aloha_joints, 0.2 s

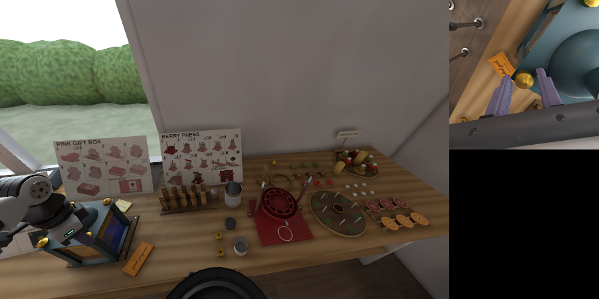R joints -114 106 91 113 75 83 -136, 487 377 196, 1 0 -100, 67 75 0, 36. Torso joints 674. Base. Head -7 39. Camera 255 -10 677, 77 -9 -63, -12 -99 0
[-1.996, 1.850, 1.584, 1.977, 1.316, 1.445, -2.377, 0.33, 0.674, 0.000, 0.000, 0.000, -0.122, 0.679]

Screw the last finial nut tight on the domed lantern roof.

[-1.996, 1.850, 1.583, 1.977, 1.316, 1.445, -2.377, 0.00, 0.674, 0.000, 0.000, 0.000, -0.124, 0.679]
